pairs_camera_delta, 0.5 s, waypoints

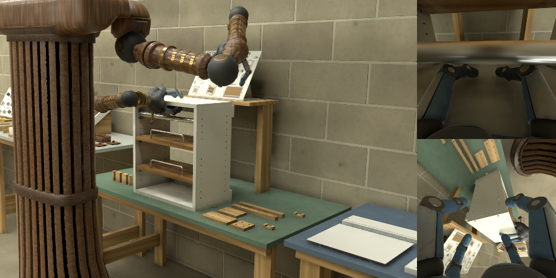R 83 -271 2113, -14 82 56, -89 -36 29, 120, tips 0 -70 179, 70 0 179, 0 70 179, -69 0 179. L -163 -192 2446, 74 -1 67, -53 60 60, 59, tips 0 41 178, 38 0 177, -2 -37 179, -35 -2 178. Base. Camera 726, 2 -99 -16

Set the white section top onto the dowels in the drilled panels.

R: position x=+0 y=+0 z=+0 grip=+1 thumb thumb_x=+0 thumb_y=+0 thumb_z=+0 index index_x=+0 index_y=+0 index_z=+0 middle middle_x=+0 middle_y=+0 middle_z=+0 ring ring_x=+0 ring_y=+0 ring_z=+0 | L: position x=-43 y=+6 z=-45 rotation rx=-0.3 ry=+0.0 rz=+0.7 grip=-4 thumb thumb_x=+0 thumb_y=-4 thumb_z=+1 index index_x=+0 index_y=+0 index_z=+1 middle middle_x=+1 middle_y=+0 middle_z=+0 ring ring_x=-1 ring_y=+2 ring_z=+1 | base forward=+0 left=+0 turn_left=+0.0
